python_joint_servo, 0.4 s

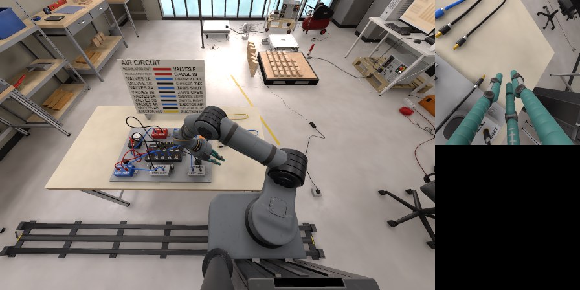R joints 23 -87 67 80 -40 80 -128, 399 152 69, 0 -60 -80, 0 -80 60, 24. Torso joints 855. Base. Head 0 57. Camera 10 169 844, 54 0 -84, 0 -100 0
arm.servo_j([0.403, -1.514, 1.167, 1.393, -0.693, 1.400, -2.231])
arm.gripper.move(0.024)
torso.move(0.855)
base.move(0.000, 0.000, 0.000)
head.move(-0.002, 0.998)

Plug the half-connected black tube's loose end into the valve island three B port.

arm.servo_j([0.301, -1.442, 1.199, 1.296, -0.700, 1.482, -2.263])
torso.move(0.853)
